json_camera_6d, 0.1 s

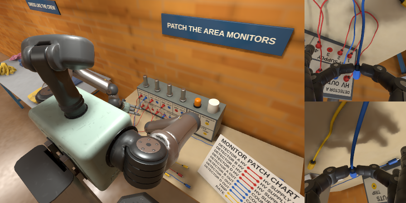R 148 326 1132, 61 42 67, -18 -74 64, 8, tips 0 -18 129, 23 84 143, 0 8 131, -23 78 146. L -168 68 1233, 25 27 93, -96 -6 28, 7, tips 0 17 131, 23 -77 146, 0 -8 132, -23 -86 142. Base. Camera 1071, -9 -73 -68
{"right": {"position": [0.148, 0.326, 1.132], "rotation": [-0.768, 0.516, 0.379, -0.184, -0.745, 0.641], "gripper": 0.008, "thumb": [0.000, -0.018, 0.129], "index": [0.023, 0.084, 0.143], "middle": [0.000, 0.008, 0.131], "ring": [-0.023, 0.078, 0.146]}, "left": {"position": [-0.168, 0.068, 1.233], "rotation": [-0.127, 0.962, -0.244, -0.959, -0.056, 0.278], "gripper": 0.007, "thumb": [0.000, 0.017, 0.131], "index": [0.023, -0.077, 0.146], "middle": [0.000, -0.008, 0.132], "ring": [-0.023, -0.086, 0.142]}, "base": [0.000, 0.000, 0.000]}

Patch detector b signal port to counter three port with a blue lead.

{"right": {"position": [0.118, 0.316, 1.129], "rotation": [-0.745, 0.607, 0.278, -0.342, -0.705, 0.621], "gripper": 0.000, "thumb": [0.000, -0.004, 0.121], "index": [0.023, 0.084, 0.142], "middle": [0.000, -0.011, 0.118], "ring": [-0.023, 0.077, 0.146]}, "left": {"position": [-0.152, 0.063, 1.238], "rotation": [-0.189, 0.957, -0.221, -0.937, -0.109, 0.333], "gripper": 0.000, "thumb": [0.000, 0.006, 0.125], "index": [0.023, -0.077, 0.146], "middle": [0.000, 0.010, 0.119], "ring": [-0.023, -0.087, 0.141]}, "base": [0.000, 0.000, 0.000]}
